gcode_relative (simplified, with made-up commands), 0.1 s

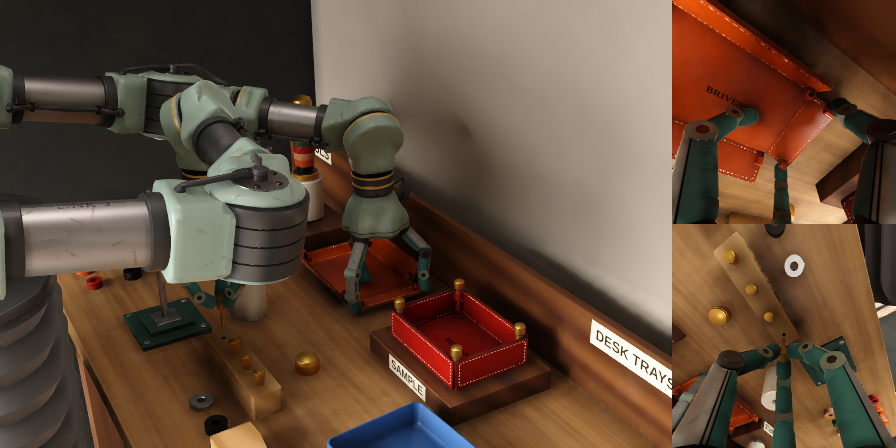R 400 99 99, 0 0 -100, -65 76 0, 9, tips 0 -13 146, 11 6 147, -10 6 147. L 645 182 20, 2 -5 -100, 95 -31 3, 96, tips 0 65 146, 36 -20 146, -51 -35 146. Base. Camera 275 -928 686, 24 87 -43, 96 -29 -4

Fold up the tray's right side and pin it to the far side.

T1 G91 G1 X0.0 Y0.0 Z0.0 A0.0 B0.0 C0.0 S0.0
T2 G91 G1 X-0.6 Y1.9 Z0.8 A-2.0 B-0.3 C0.2 S80.6
T2 M100 (middle) -0.6 1.1 0.0
